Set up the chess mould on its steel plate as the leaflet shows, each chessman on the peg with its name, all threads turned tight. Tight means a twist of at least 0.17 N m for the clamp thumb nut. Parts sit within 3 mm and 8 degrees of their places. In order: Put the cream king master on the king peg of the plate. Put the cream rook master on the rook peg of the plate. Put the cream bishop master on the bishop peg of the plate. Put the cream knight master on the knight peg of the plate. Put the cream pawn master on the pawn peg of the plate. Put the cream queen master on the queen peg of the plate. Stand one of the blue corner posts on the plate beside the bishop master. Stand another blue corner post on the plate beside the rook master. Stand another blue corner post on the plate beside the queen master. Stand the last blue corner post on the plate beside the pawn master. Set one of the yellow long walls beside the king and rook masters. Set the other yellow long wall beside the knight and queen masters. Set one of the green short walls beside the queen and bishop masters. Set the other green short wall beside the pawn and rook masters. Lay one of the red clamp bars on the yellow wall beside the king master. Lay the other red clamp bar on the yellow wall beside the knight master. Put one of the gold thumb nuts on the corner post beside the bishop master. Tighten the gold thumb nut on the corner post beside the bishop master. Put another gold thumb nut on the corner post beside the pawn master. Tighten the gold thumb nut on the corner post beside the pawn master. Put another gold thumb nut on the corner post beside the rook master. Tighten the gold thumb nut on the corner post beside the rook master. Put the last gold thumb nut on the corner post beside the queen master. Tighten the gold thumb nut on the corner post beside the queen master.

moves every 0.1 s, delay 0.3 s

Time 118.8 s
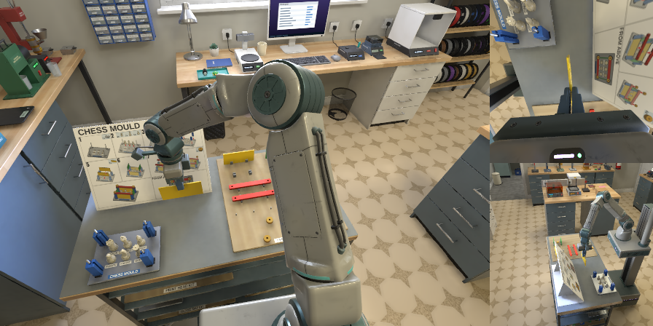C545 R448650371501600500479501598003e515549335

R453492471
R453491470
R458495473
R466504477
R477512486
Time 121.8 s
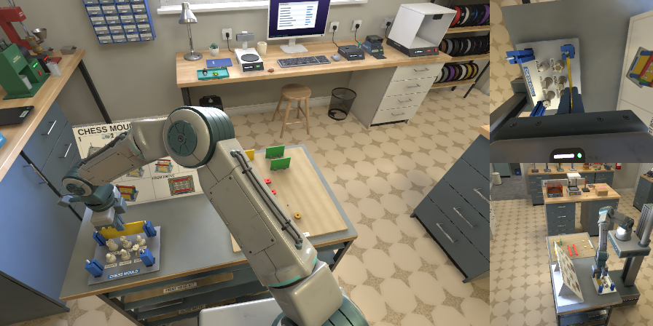C545 R407669346501600500479500598003e481566332

hold
hold
hold
R501500500500500500510
R501500500500500500509
R500499501
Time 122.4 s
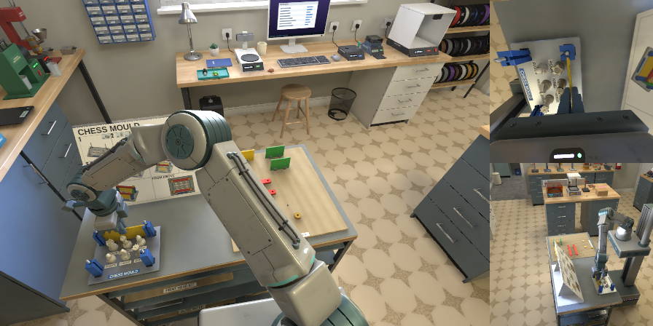C545 R406671346501600501479500598003e480567332

hold
R500498500
R500489500
R502478501
R512470508
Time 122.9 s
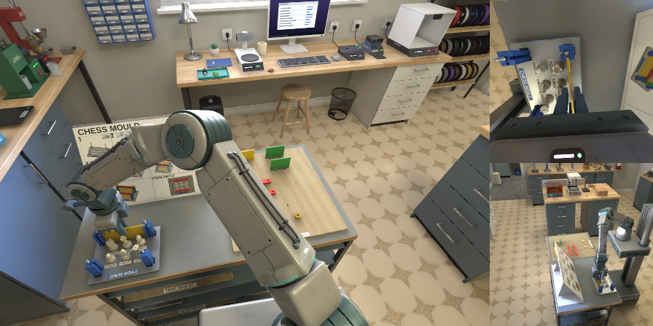C545 R407671346501600501479500598012e480567332

R523470517499500500506
R534481526
R541494530e533489512
R544500531e533492512
R545500530e533492510
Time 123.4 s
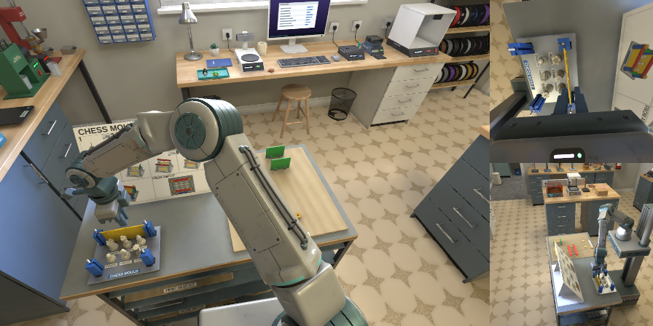C545 R411660349501600500479500598016e487560332

R545500528e532492508
R545499528e531492506
R546500528e531493505
R546500528e531495505
R546500528e530497505
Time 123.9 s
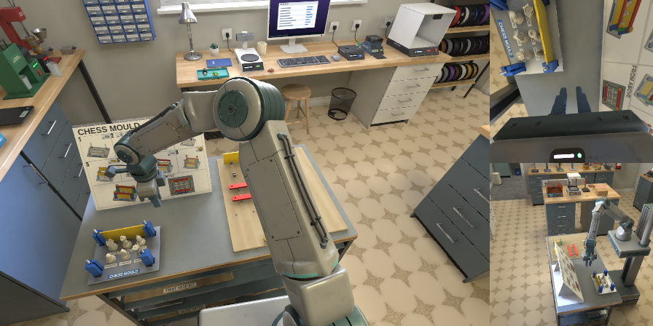C545 R434659365501600500479500598018e504555337

R545500529e529498505
R544500530e527501505
R542500532e526503506
R540500535
R538500537
